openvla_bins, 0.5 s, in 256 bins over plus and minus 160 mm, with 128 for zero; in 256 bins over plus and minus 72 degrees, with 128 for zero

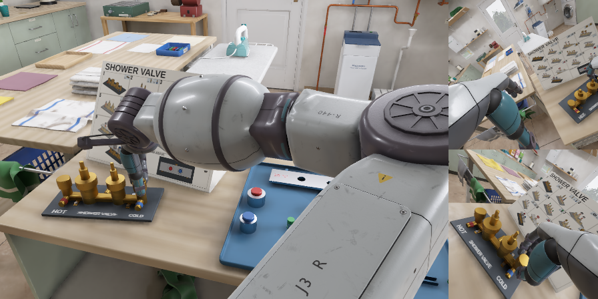R -203 79 800, 1 86 51, -26 -49 83, 27, tips 22 34 153, 35 81 155, 9 81 154. L -559 -127 677, 1 86 51, -22 50 -84, 119, tips 21 14 152, 30 -130 154, 6 -130 154. Camera 547, -1 -86 -51

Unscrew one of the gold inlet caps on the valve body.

127 128 128 128 204 174 64 128 128 128 127 129 128 128 129 128 128 128 128 128 128 128 255 128 128 128 128 128 128 128 128 128
